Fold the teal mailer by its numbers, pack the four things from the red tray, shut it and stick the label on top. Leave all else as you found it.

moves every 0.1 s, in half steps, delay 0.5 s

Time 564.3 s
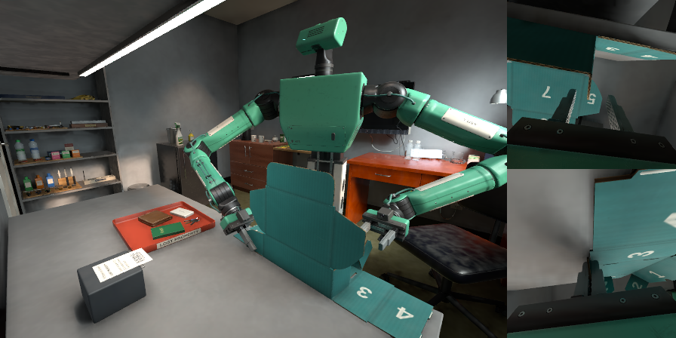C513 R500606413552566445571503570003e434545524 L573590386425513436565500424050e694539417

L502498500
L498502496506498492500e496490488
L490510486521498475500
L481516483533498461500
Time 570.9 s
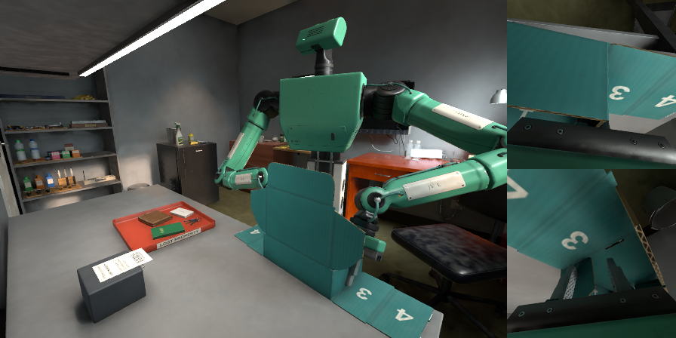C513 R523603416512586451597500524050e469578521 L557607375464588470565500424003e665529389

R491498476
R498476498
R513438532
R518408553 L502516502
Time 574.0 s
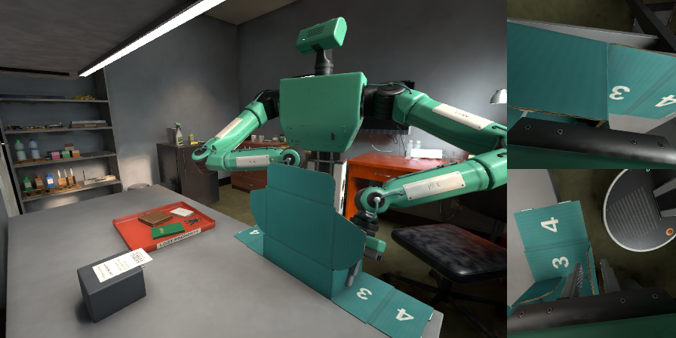C513 R528596441490599506576504565030e453547484 L557607375464588469565500424003e665529389

R492510490502472498500
R483510481504446496500
R481510475502432498500
R483510473500430500500
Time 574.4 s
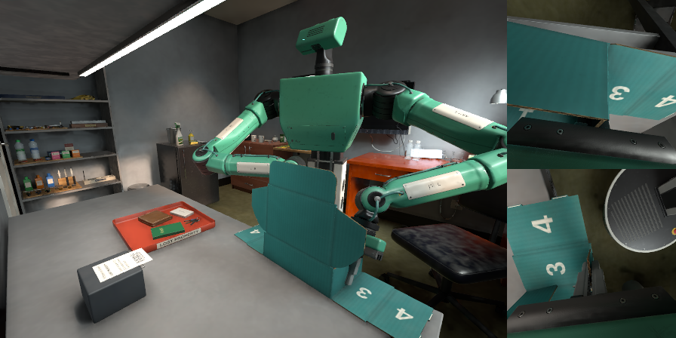C513 R528601441491599506576503565003e453548485 L556607375463587469564500424003e665529390

R487512470498430500500
R491512470498430500500
R495512470498430502500
R497510472498434502540
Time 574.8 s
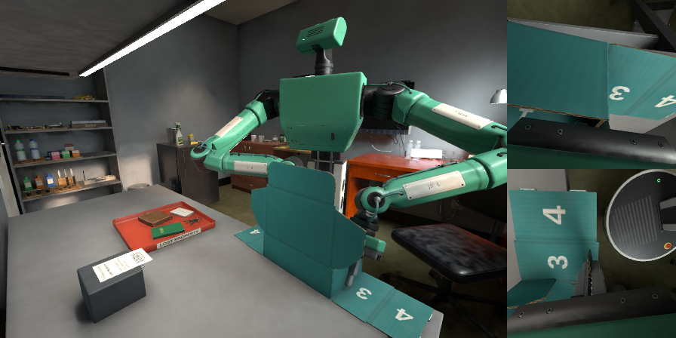C513 R525601438492599506552499585002e451543483 L556607375464588470564500424003e665529389

R499510482498458502500
hold
hold
R502498496500498500500
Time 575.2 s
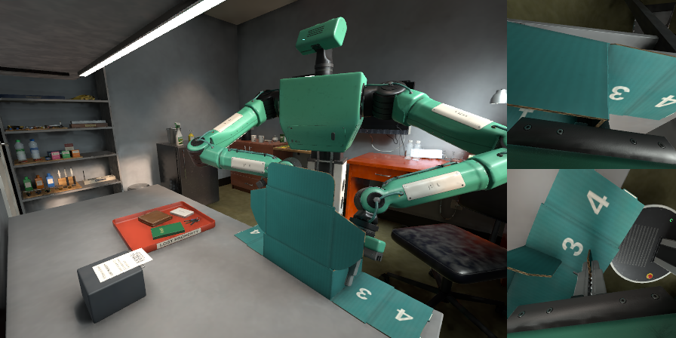C513 R523601432491600501504500600002e450536479 L556608375464589470564500424003e664529389

R505500472500496500500
R510502446500494500500
R518504433500494500500
R524508437
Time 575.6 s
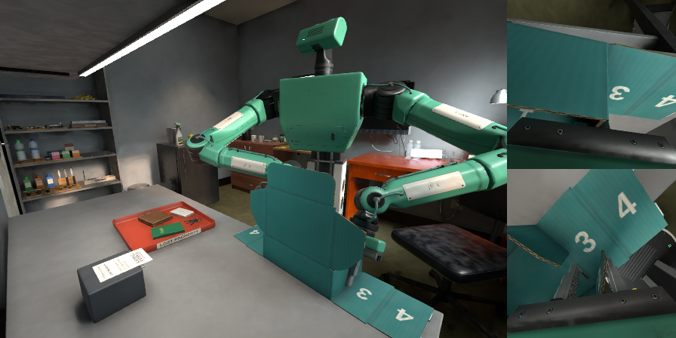C513 R523602430490599499486500599043e450535477 L556608375465589470565500424003e664529389

R534510445e545500460 L502516502
R544510454
R551504472
R554502488
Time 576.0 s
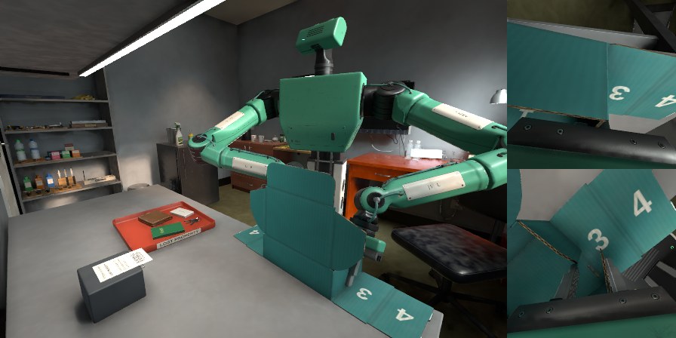C513 R525603421490599499482499598043e454534472 L557608375465588470565500424003e664529389

R546500498
R538500505
R530498509
R522492509
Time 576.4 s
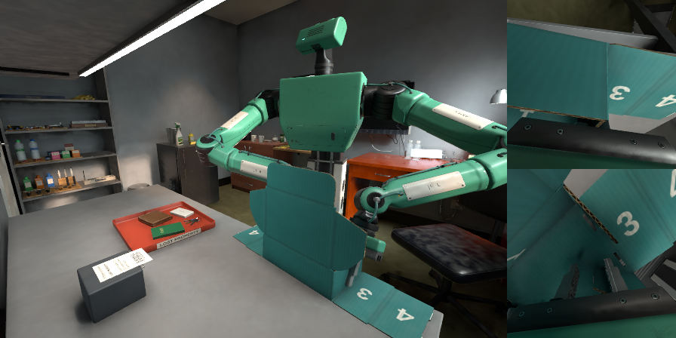C513 R533605411490599499482499598043e464535464 L557608375465588470565500424003e664529389

R502454500
R482414495498502500500
R470398501498506500500
R469414519500516498500
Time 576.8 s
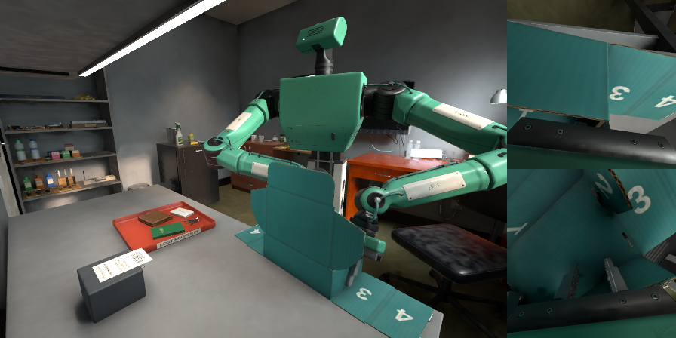C513 R541605411490599499482500598042e470536461 L556608375464588471563501423003e665529389

R459450539498540490500e445490536
R446482554495564484500
R436504564495578482500
R434508566495580482500
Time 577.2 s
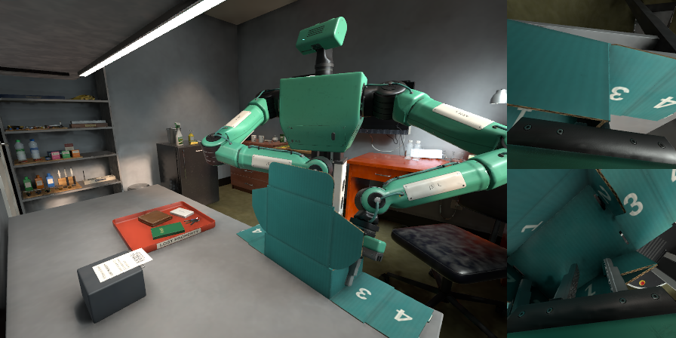C513 R539591411490599497483501599042e466530460 L557608375464588470564500423003e665529389

R434508566495582482500
R438508564493580482500
R448514560489580484500
R462520555484578487505
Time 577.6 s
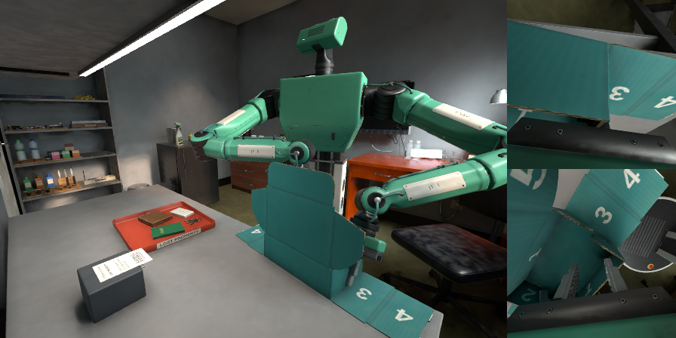C513 R530585421499600497522503597042e453532473 L557608375464588470564500424003e665529389

R476524547476578491500
R485528543472576495509
R489530542470578495500
R489530542472578495503
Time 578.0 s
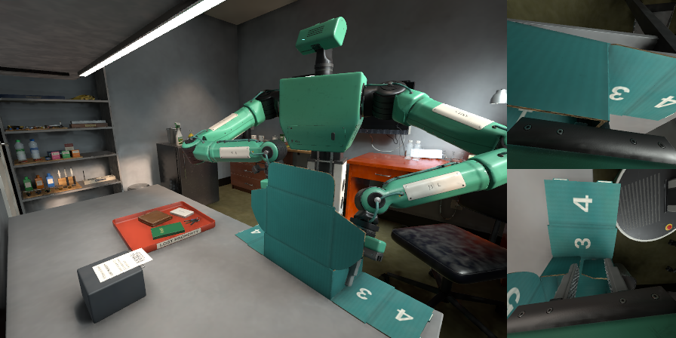C513 R517587434508599489572502569042e440539497 L557608375464588470564500424003e665529389

R487530542470578497500e527556573
R490530544468576499500e534558569
R492530548462570503500e548560566
R498530552456562512500e554562560
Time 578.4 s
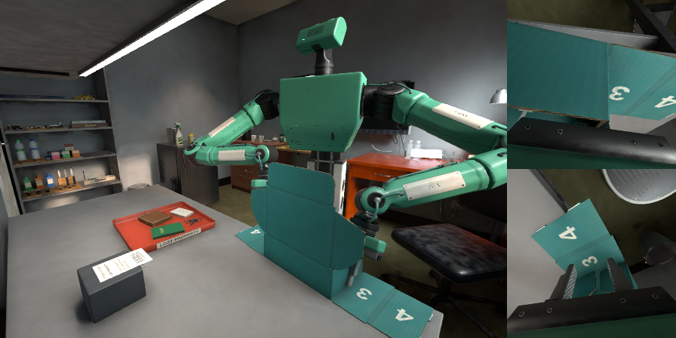C513 R513593444501594467598506520051e439549516 L557608375464588470565500424003e665529389

R506526556451554524500e562560544
R512524558445546534500
R510532554443542540500e594570565
R506542548443538542500e613570590
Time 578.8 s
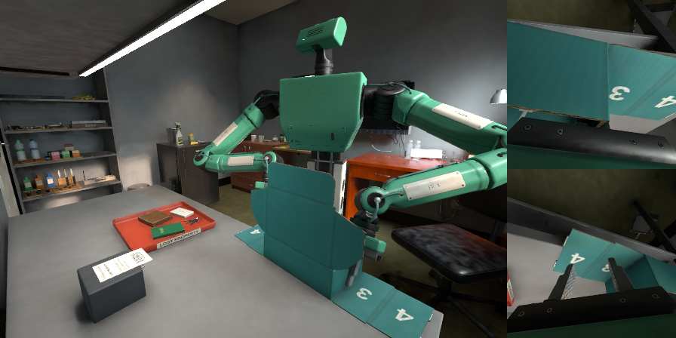C513 R511599453479585451594503466054e446561531 L557608375464588470565500424003e665529389

R493546528455530538500e599550583
R484546509469518531500e574530557
R484530497485508519500e541514529
R494512496
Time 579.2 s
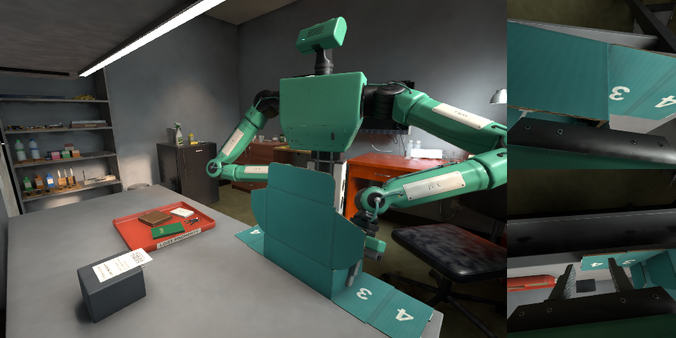C513 R513606465445555437576502435054e462574542 L557608375464588470565500424003e665529389

hold
R500500500500500500500
hold
L502510502
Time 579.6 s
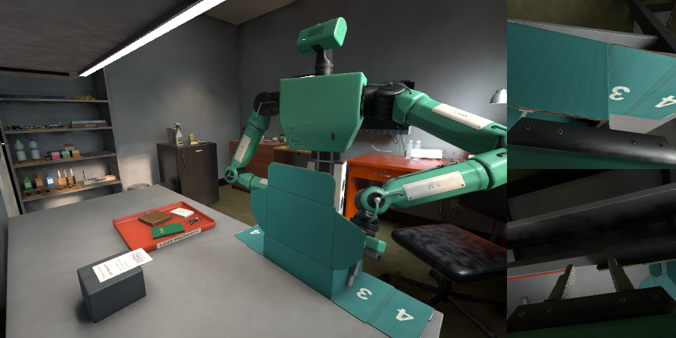C513 R511614468426526437565500424054e478582555 L557608375464588470565500424003e664529389

R498500500 L502504502
R490500496500496500500 L506502506498494502500
R482498495500490500500 L512502510498490502500
R476498493500488500500 L514502514498488502500
R476498491500488500500 L514502514498488502500
R484500495500492500500 L510508510498490502500e502504504
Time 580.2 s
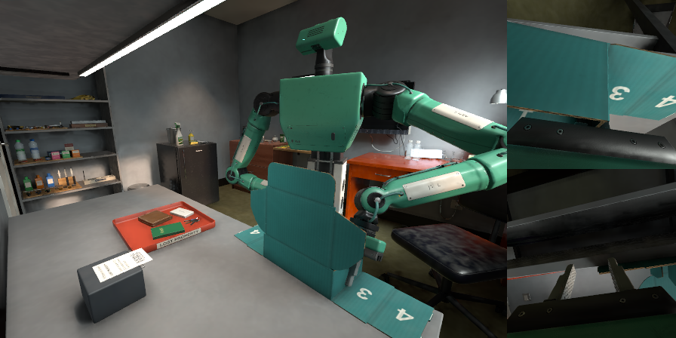C513 R511615468426526437565500424054e478582555 L557608375464588470565500424003e665529389

L506514506
L502516504
hold
hold
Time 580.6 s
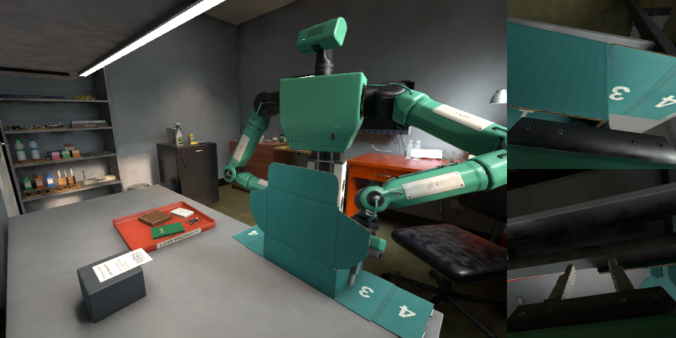C513 R507614466430526433569500428054e472578556 L559608377466588467570500428003e666531390

R481498479 L504516504498500502500
R463494459
R463478461e473490481
R477460477500500498500e474488487
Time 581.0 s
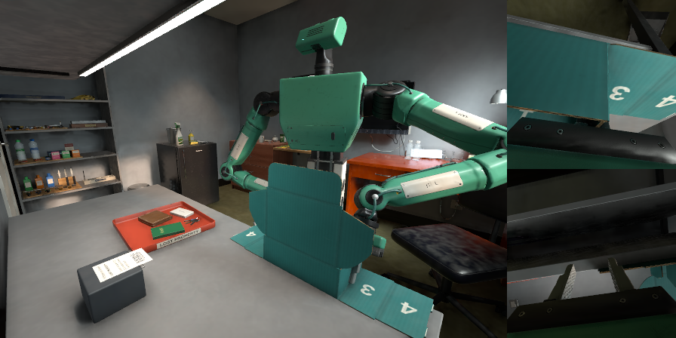C513 R506614466432526431571500430054e470577556 L559608377467588467572500430003e666530390

R492438488502500496500e478488493
R502422492506500496500e486492494
R512412486512500490500e493500484
R519408473516500485500e505510468
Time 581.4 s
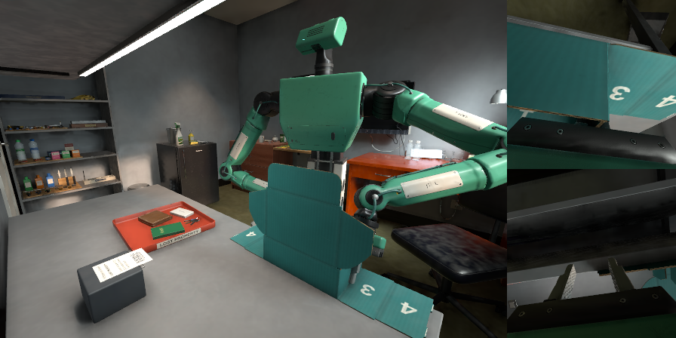C513 R501614461432526431571500430054e467576554 L559608377467588467571500430003e666530390

R529412463517500481500
R538420453517500479500e560542452
R548430442513500474500e603558460
R554444438509498468503e629562465
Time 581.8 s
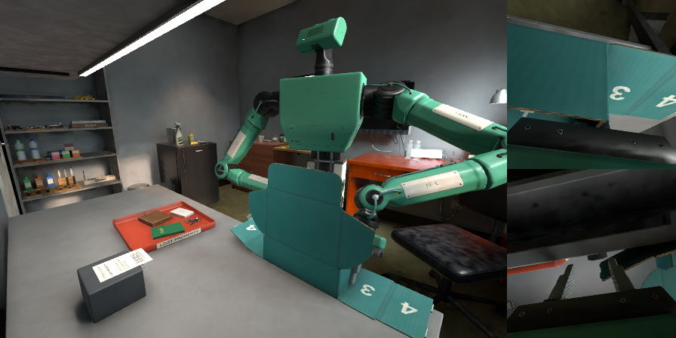C513 R500598457434532433571500430055e464575552 L559608377466588467571501430003e666530390

R560462432501498458503e613546458
R562478430494496450500
R554492434488494446500
R544504444484492447500
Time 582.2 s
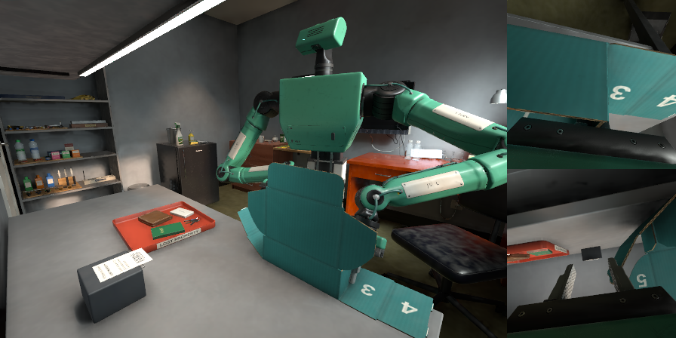C513 R506583449439548437572499430054e476582543 L559607377466588466572501430003e666530390

R538518451482490445500e505502518
R536528455484486447505
R529542459494484454500
R523554459503482466495
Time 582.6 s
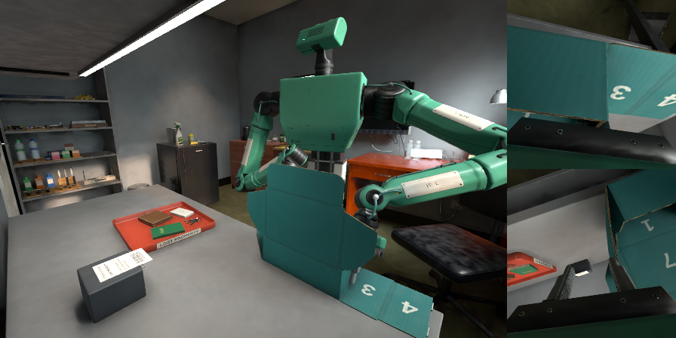C513 R518576435458564435570477432057e494589534 L559608377467588466572501431003e666530390

R507558462514488492500
R489556466525496515491e490496442
R479552467533498531500e495494416
R473550463539498539491e499490402 L500516506
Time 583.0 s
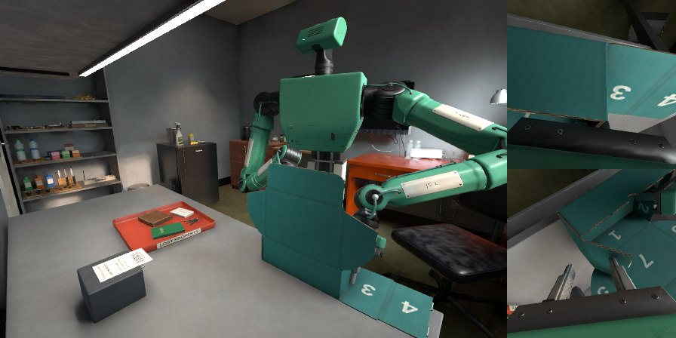C513 R526580425489566426559445442062e495589538 L559608377467588466572500431003e666530390

R465546467541498541500e500486400
R465542471543498539497e501480404
R463538477543500537500
R465530483541500531505
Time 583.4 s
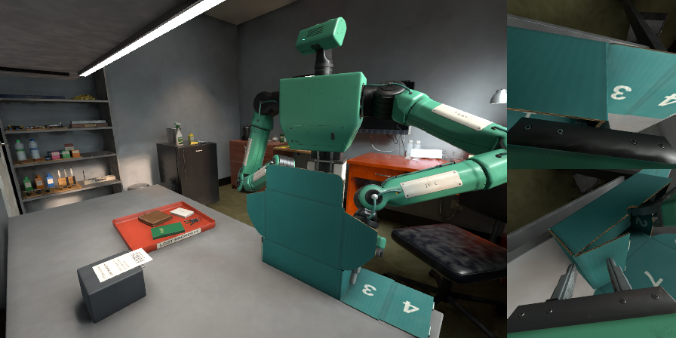C513 R526590418495575434562450439049e492588528 L560608377468588466572500431003e666530390

R472524491537500523500
R480520495531500515486
R486512500516500509500
R488502504506500504476
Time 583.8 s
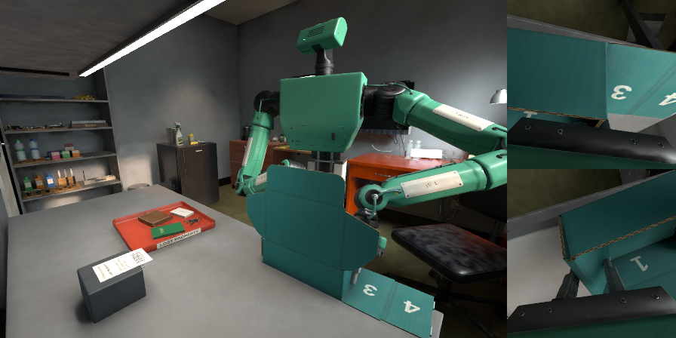C513 R519599412474588459571489430038e493585508 L560608377468588466573499431003e666530390

R490500508
R494502506502502502490
R492502506502502504491
R488500508502502504491
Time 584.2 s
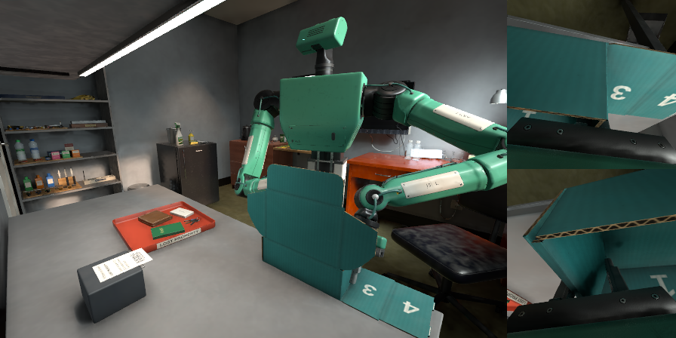C513 R514604409461590481571516431035e494581499 L560608377468588466572500431003e666530390

R488500508504504504491
R488502506
hold
hold
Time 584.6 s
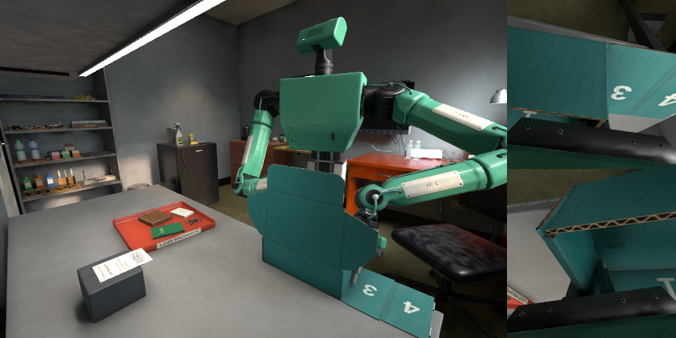C513 R513604411462590480571515432018e492582500 L560608377468588466572500431003e666530390

R492498500495502516508 L502516504498502502508
R494496496485500527500
R494508496485500525508
R498522498492500512508 L500514504
